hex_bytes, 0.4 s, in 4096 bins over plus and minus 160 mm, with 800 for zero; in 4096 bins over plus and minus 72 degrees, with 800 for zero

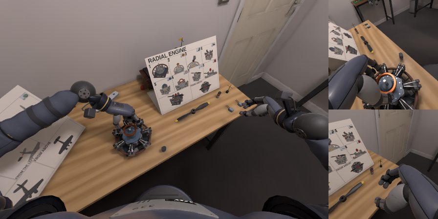R 331 453 326, -51 79 35, 57 0 82, 29, tips 15 25 124, 24 69 125, 7 68 126, -10 40 66, -21 39 60. L -146 511 266, 9 94 -32, -94 -3 -34, 33, tips 15 -13 124, 15 -79 125, 7 -44 64, -10 -41 58, -22 -41 52. Base. Head 0 54. Camera 625, 0 81 58, 100 0 0

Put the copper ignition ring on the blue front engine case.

800800800800800800B268008008008008008008008008008008008008008008007867FD960800800800CEA7FD81B8088007F1808800800800800800800800800800800800800800800
